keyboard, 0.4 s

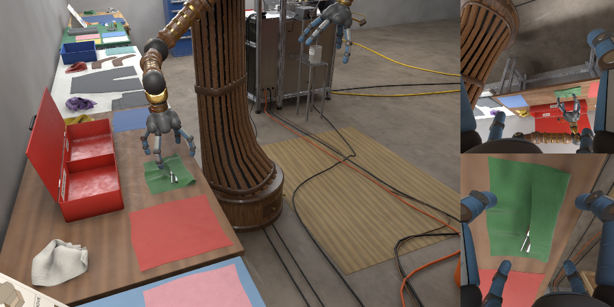R -257 660 1148, 7 100 2, 97 -6 -22, 164, tips 0 -94 179, 90 0 179, 0 90 179, -90 0 179. L 373 358 1444, -34 94 -1, 69 25 -68, 195, tips 0 110 179, 146 0 157, 0 -110 179, -146 0 157. Base. Camera 1599, -2 51 86, 100 3 0

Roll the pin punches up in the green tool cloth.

R> d4 f6 s3 e3 j1 x30 thumb 0 11 0 index -14 0 0 middle 0 -15 0 ring 15 0 0
